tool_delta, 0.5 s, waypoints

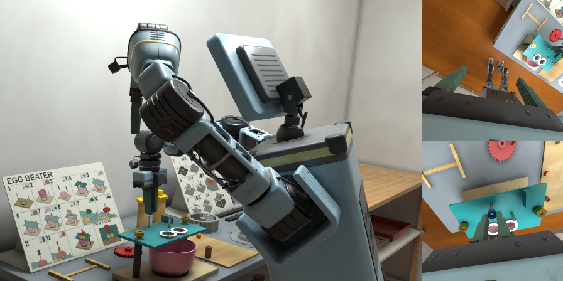R -139 523 1810, 11 99 -7, 57 0 82, 18. L -140 212 1436, 0 100 0, 26 0 97, 110. Base. Camera 1544, 1 16 99, 100 -9 0

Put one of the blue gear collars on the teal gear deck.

R501500505501499500482 L500500500 B500500500
